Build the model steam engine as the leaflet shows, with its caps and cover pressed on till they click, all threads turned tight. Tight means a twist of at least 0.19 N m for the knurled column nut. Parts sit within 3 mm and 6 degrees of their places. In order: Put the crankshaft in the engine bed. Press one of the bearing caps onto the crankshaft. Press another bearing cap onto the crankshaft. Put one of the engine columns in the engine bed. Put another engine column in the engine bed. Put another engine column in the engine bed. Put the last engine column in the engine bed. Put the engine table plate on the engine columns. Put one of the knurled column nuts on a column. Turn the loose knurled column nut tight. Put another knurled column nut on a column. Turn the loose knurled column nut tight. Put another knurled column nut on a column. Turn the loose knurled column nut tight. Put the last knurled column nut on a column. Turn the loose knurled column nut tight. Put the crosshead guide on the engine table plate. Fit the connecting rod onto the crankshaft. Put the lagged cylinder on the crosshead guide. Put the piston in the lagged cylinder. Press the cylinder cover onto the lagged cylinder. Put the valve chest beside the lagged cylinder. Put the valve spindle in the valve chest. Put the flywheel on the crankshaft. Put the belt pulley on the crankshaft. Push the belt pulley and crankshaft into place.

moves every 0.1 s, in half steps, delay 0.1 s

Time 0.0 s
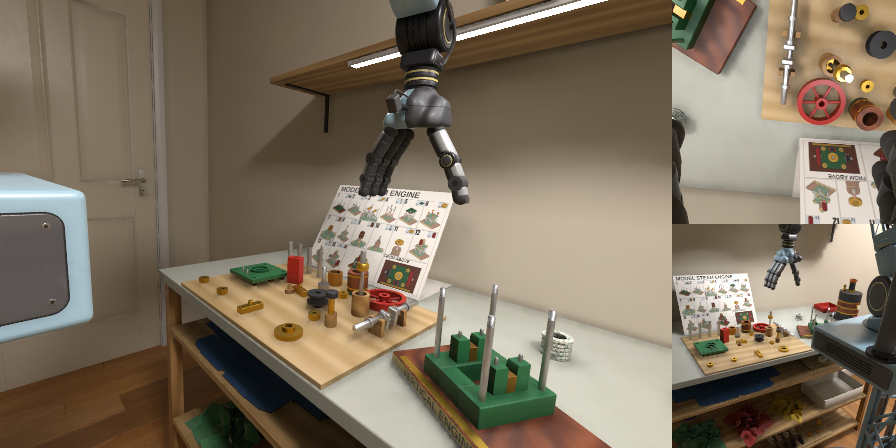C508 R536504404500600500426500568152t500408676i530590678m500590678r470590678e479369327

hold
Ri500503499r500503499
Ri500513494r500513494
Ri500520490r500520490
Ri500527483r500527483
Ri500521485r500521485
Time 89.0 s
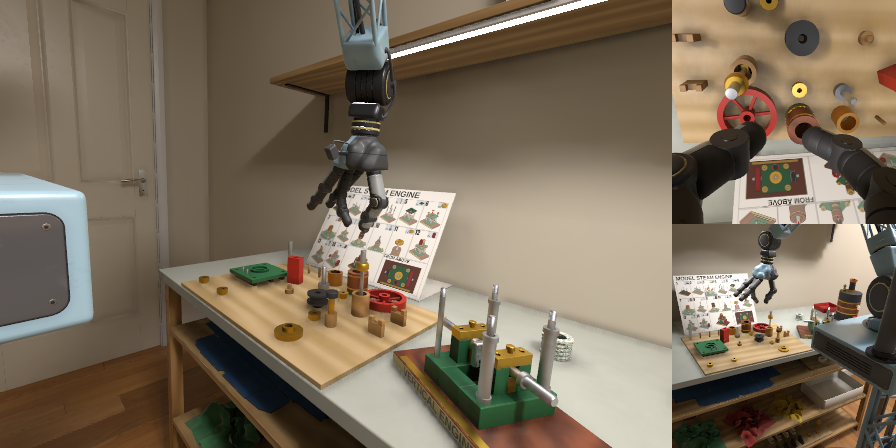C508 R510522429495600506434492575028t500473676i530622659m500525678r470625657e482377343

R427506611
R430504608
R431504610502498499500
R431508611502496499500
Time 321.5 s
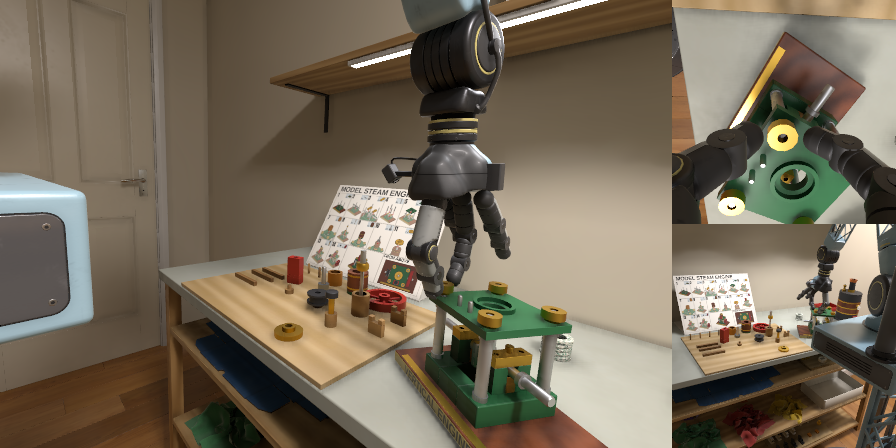C508 R539531358507600506572491569031t500471676i530624657m500526678r470625657e481367316

hold
Rt500506500i500502498m500495500r500501499
Rm500481495
Rr500501499
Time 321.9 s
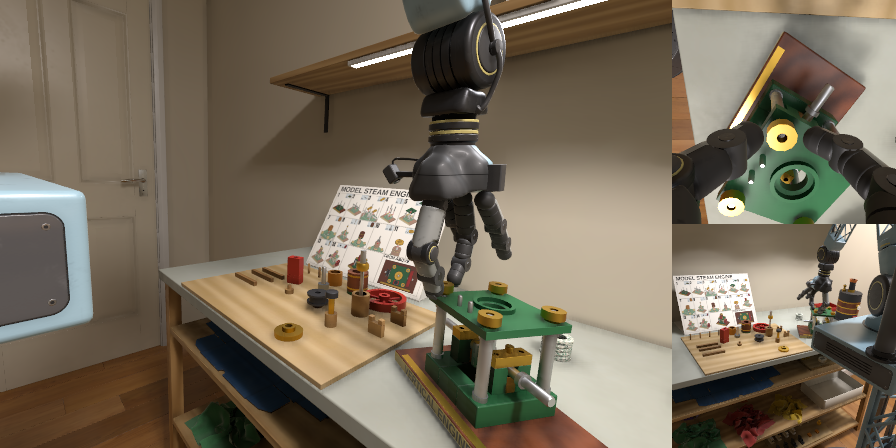C508 R539531358506600506573491568030t500472676i530625657m500525678r470625656e481367316

Rt500504500m500481493
Rt500507499m500479491
Rt500510498
R497502497t500513496
Rt500516495
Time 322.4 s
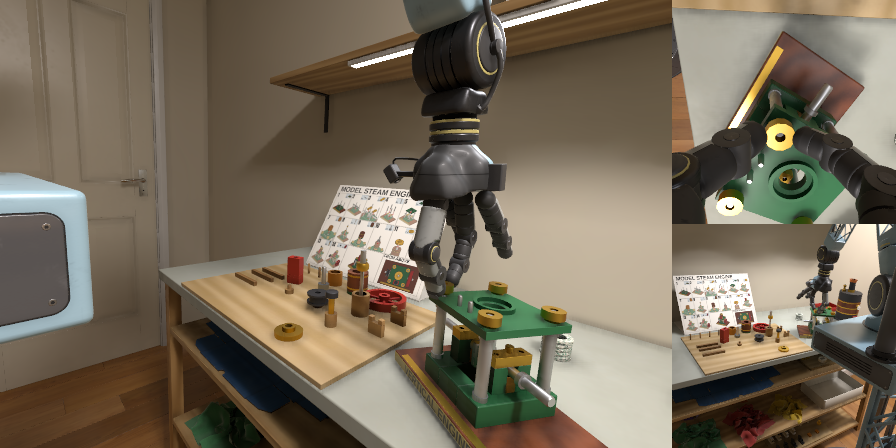C508 R539531359507600506573491568020t500474677i530626655m500517677r470626656e481367316

Rt500518494
Rt500519493
hold
hold
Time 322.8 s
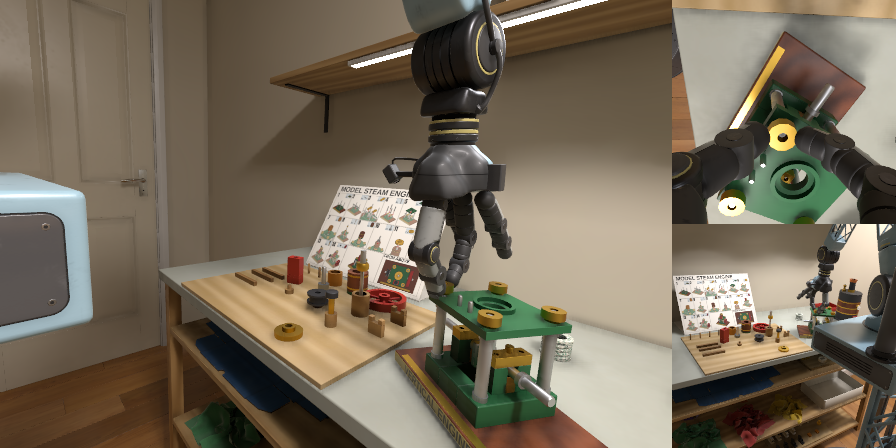C508 R539531358507600506573491568019t500477676i530626655m500519677r470626656e481367316

R498502501500528500500
R498502501500558500500
R499500503500578500500
R499502503500588500500
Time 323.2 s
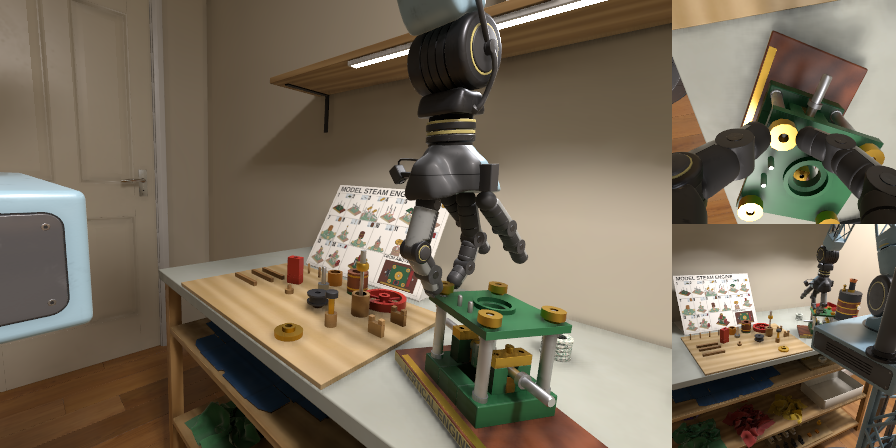C508 R539531358508600504588491546019t500477676i530626655m500520677r470626656e479366319

R499502503500592500500
R499500503498592501500
R499500503498592501500
R501502502500594500500
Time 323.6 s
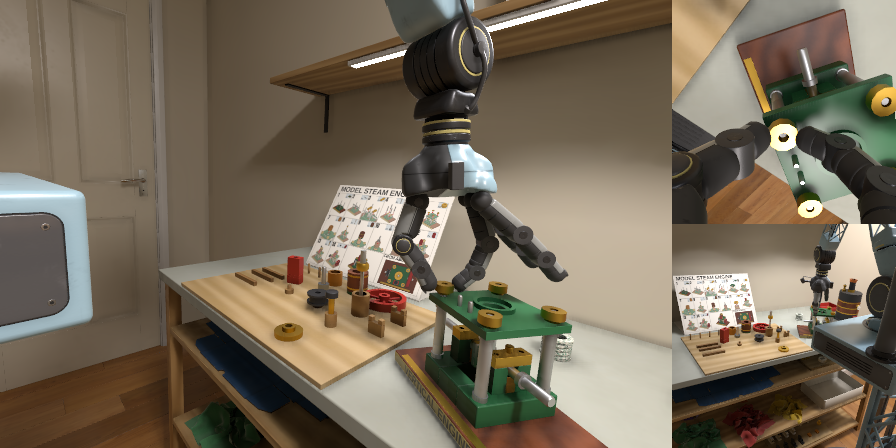C508 R539531358508600498598491480019t500477676i530626655m500520677r470626656e474367330

R501500502500596500500
R500500500498598501500
R501500502498600501500
R501500502500602500500
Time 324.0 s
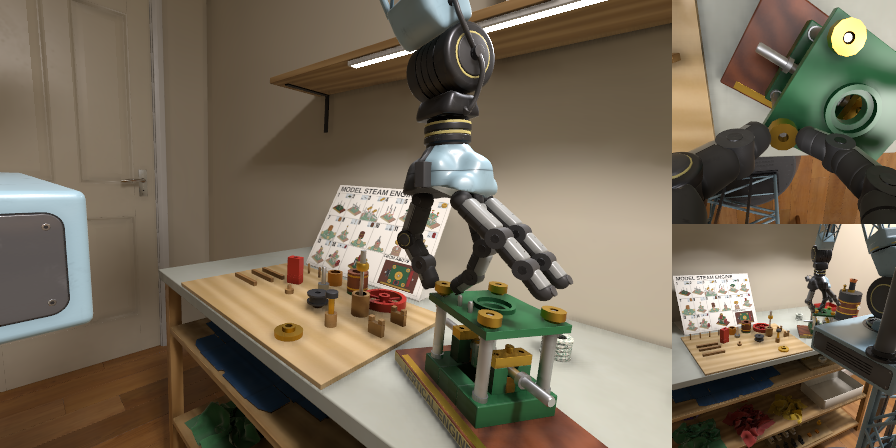C508 R539531358505600493560491420019t500477676i530626655m500520677r470626656e469369341

R500500500500604500500
R500502500500606500500e493518541
R500502500500606500500
R502500499500604500500
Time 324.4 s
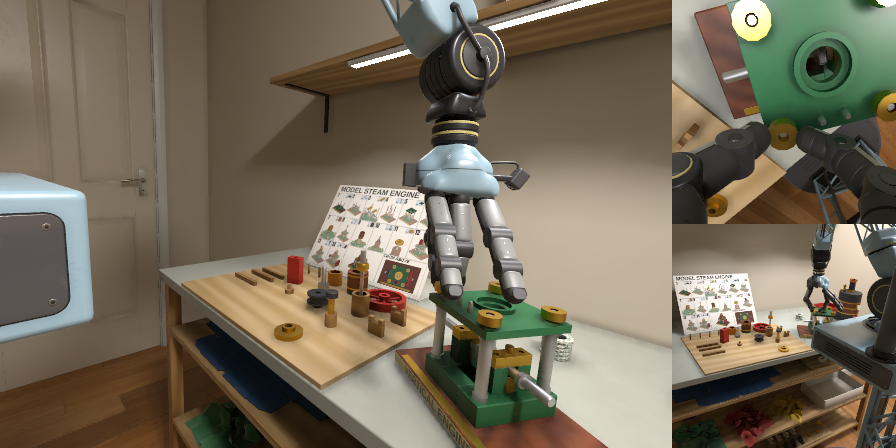C508 R539531358499600491486491401019t500477676i530626655m500520677r470626656e467373351

R502502499500604500500
R499502498500604500500
R499502498500602500500
R499502498500588500500
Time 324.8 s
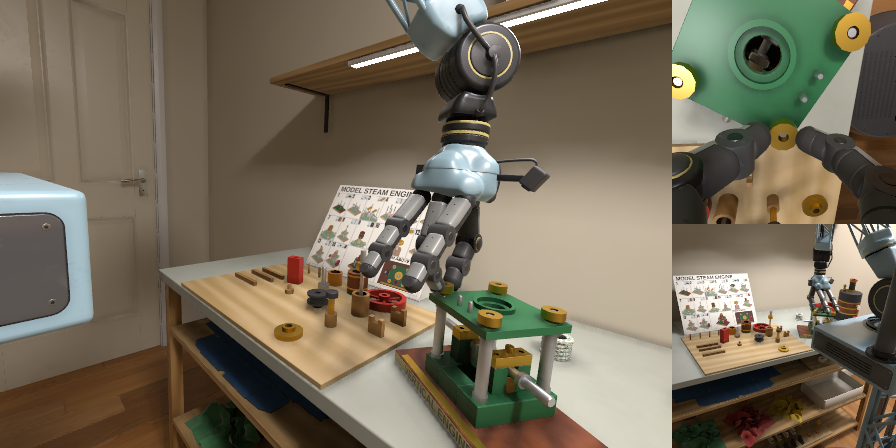C508 R539531358494600494420492440019t500477676i530626655m500519677r470626656e465377359

R499502498500568500500
R499502498500538500500
hold
hold
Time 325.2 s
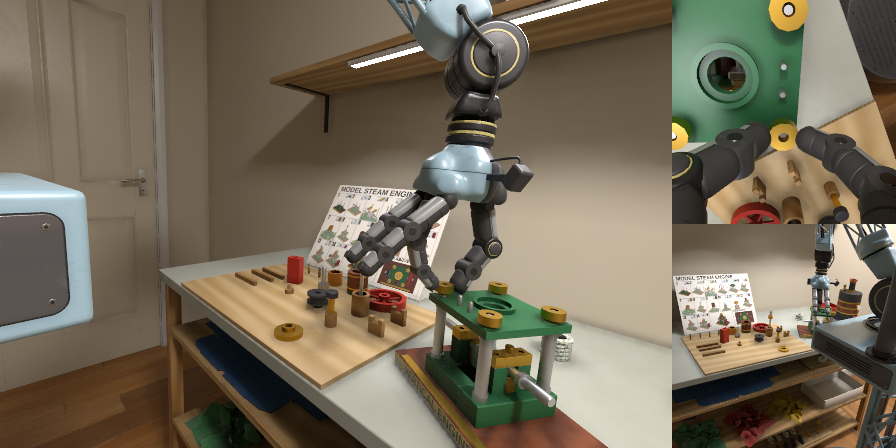C508 R539531358492600497403492478019t500477676i530626655m500520677r470626656e464379364

Rt500500499m500479492
Rt500500499m500490497
R497500499t500501500m500501500
R500494500500488500500t500502500
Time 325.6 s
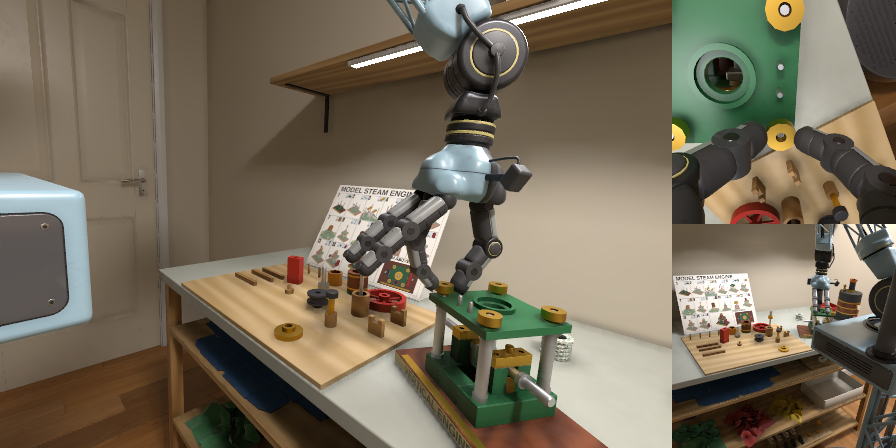C508 R539531358492600497403491478021t500474676i530626655m500518677r470626656e464379364

R500488500500472500500t500502500m500502500
R500488500500452500500t500501499m500501500
R500494500500432500500t500500499m500502500
R500500500500412500500t500496499m500504500
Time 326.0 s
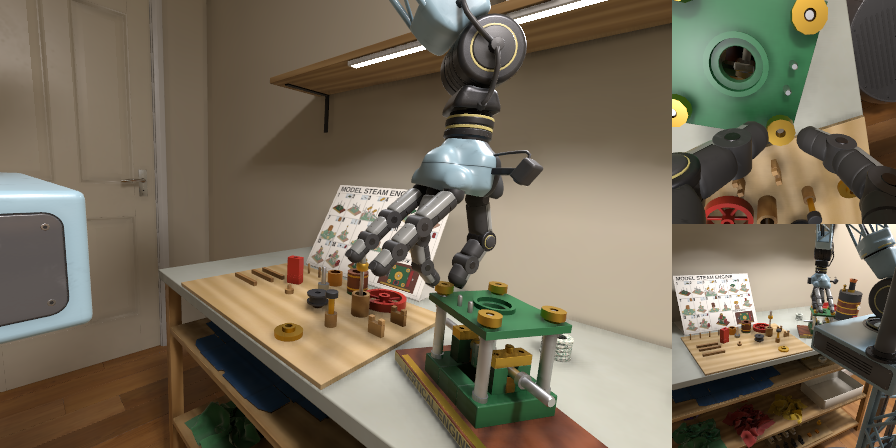C508 R539529358493600495412491454022t500475676i530626655m500521677r470626656e463378362

R500500500500398500500t500496500i500499501m500504500r500499501
R500498500500392500500m500503501e510478456
R498498501500392500500t500499500m500502501
R499500498500392500500i500499501
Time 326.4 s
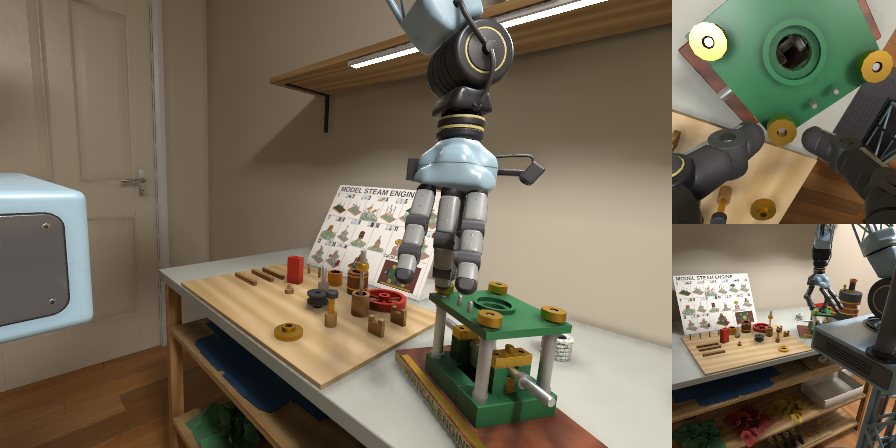C508 R539529358498600491468491406030t500472676i530626656m500525678r470625656e465374354

R498500501500394500500
R500498500500398500500
R500498500500400500500
R499500498500402500500
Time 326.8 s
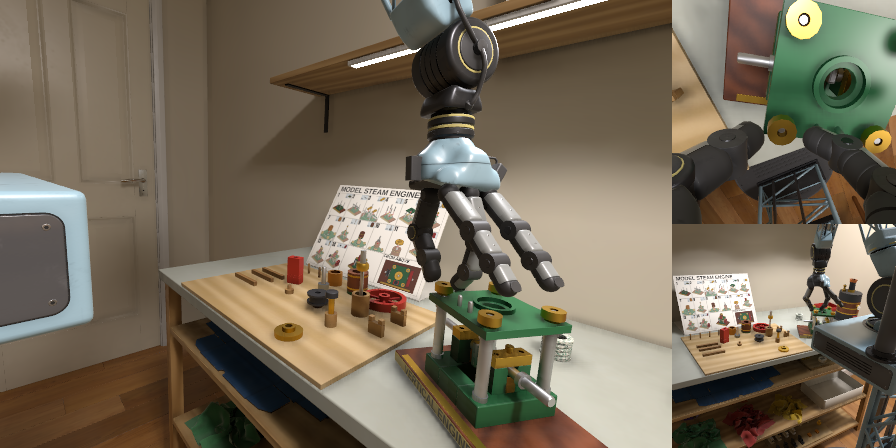C508 R539529358504600491545491411030t500472676i530625657m500526678r470625656e467370345

R500500500502404499500
R497500499501404502500
R499500498501406502500
R500500500500408500500
